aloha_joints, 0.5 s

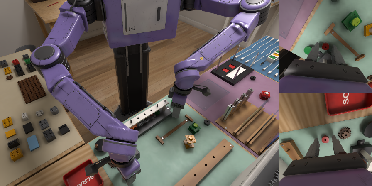R joints 75 33 95 64 -70 -98 -48, 620 -232 831, 0 0 -100, -94 -33 0, 44. L joints 97 23 63 103 -67 -77 -31, 437 44 831, 0 0 -100, 76 -66 0, 43. Torso joints 743. Base. Camera 829 -254 1404, -67 22 -71, 31 95 0
[1.693, 0.400, 1.106, 1.797, -1.168, -1.351, -0.539, 0.45, 1.310, 0.573, 1.655, 1.113, -1.224, -1.703, -0.842, 0.46, 0.743, 0.000, 0.000, 0.000]

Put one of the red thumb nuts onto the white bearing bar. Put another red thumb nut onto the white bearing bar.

[1.670, 0.390, 1.090, 1.780, -1.198, -1.322, -0.539, 0.45, 1.294, 0.561, 1.643, 1.089, -1.242, -1.665, -0.867, 0.46, 0.743, 0.000, 0.000, 0.000]
